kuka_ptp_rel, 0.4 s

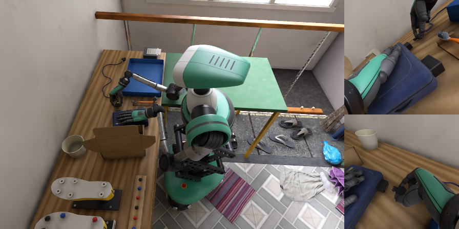R joints 21 17 15 98 52 -84 -1, 530 -261 27, -7 54 -84, 99 12 -1, 16, tips 17 25 124, 15 67 126, 7 45 62, -10 43 56, -22 42 51. L joints 41 4 -79 104 -23 -90 75, 418 -135 -4, 35 -3 -94, -94 6 -35, 33, tips 56 -104 74, 27 -147 92, 5 -158 96, -18 -149 92, -40 -124 81. Torso joints 219. Base. Camera 282 667 1094, -9 -61 -79, -99 10 3

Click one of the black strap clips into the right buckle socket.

R: GRIP(0.6)
R: SET_thumb({thumb_x -1.7, thumb_y 0.2, thumb_z -0.6})
L: PTP_REL {A1 -0.03, A2 0.03, A3 -0.01, A4 -0.12, A5 -0.03, A6 0.15, A7 0.06}
L: GRIP(17.6)
L: SET_index({index_x -0.8, index_y 3.4, index_z 3.1})
L: SET_middle({middle_x -0.9, middle_y 4.0, middle_z 3.9})
L: SET_ring({ring_x -0.2, ring_y 2.7, ring_z 2.7})
L: SET_little({little_x 0.1, little_y 0.5, little_z 2.4})
